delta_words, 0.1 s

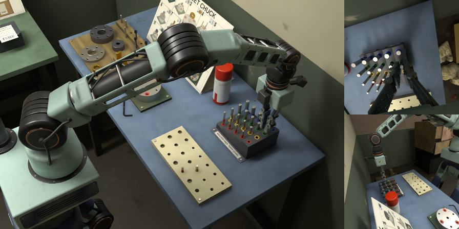R 292 987 864, 1 100 1, 52 1 -85, 9. Base. Camera 1080, 0 74 68, 100 1 0

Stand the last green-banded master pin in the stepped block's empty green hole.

R down 5 close 9 B500500500
